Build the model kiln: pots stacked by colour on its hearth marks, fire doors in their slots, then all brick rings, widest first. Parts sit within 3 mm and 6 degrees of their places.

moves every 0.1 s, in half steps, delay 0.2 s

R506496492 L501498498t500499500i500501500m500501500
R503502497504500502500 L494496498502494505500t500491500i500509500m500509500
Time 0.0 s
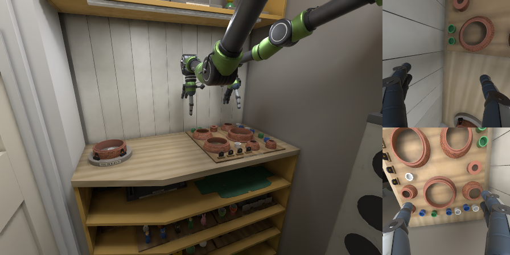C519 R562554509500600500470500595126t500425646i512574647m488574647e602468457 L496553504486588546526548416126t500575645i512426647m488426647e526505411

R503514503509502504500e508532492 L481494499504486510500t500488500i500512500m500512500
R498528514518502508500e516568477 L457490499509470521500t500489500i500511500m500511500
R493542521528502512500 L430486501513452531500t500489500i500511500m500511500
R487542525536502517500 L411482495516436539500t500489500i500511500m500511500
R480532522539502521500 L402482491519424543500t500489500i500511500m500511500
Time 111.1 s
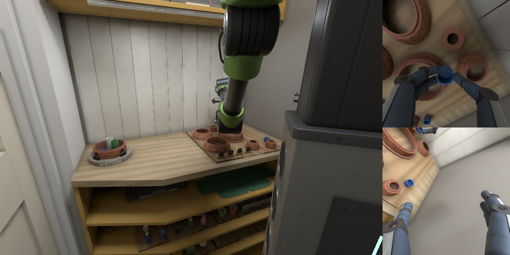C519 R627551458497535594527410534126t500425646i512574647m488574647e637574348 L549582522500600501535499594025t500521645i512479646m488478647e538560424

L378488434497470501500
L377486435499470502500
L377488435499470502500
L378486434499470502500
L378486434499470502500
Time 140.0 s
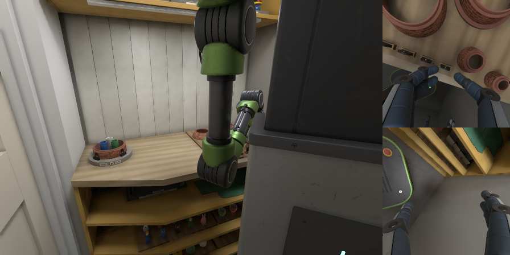C519 R619628389510589545539455580126t500425646i512574647m488574647e623569292 L574590450494598517580495559029t500524645i512477647m488477647e519575366

L499526497
L499520497
hold
hold
hold
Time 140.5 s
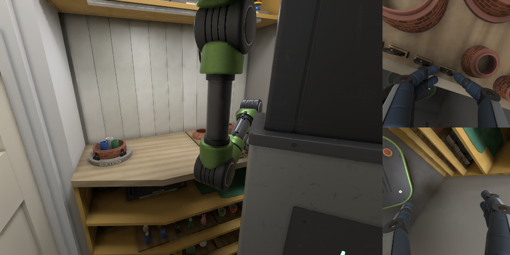C519 R619628389510589545539455580126t500425646i512574647m488574647e623569292 L574598450494598516580495560029t500524645i512477647m488477647e517575364

L500500500
hold
Lt500497500i500504500m500504500
Lt500496500i500505500m500505500
Lt500496500i500505500m500505500
Lt500496500i500505500m500505500
Lt500499500i500501500m500501500
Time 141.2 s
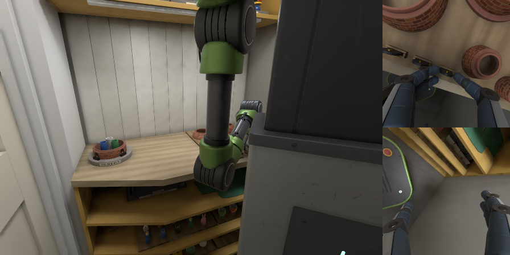C519 R619628389510589545539455580126t500425646i512574647m488574647e623569292 L574598450494598516580495560023t500521645i512480647m488480647e517575364

Lt500497499i500504499m500502499
L499496497i500504498
L499482497t500495499i500505498m500503499
L496464498
L488440497507498494500
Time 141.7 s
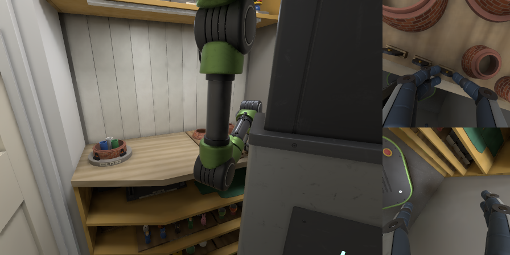C519 R619628389510589545539455580126t500425646i512574647m488574647e623569292 L574598450494598516580495560020t500520645i512481647m488484646e518575364

L474424495515494491500
L439422490516488492500t500497499i500506499
L408432487513482495500
L382454487504478500500
L370476489495478507500
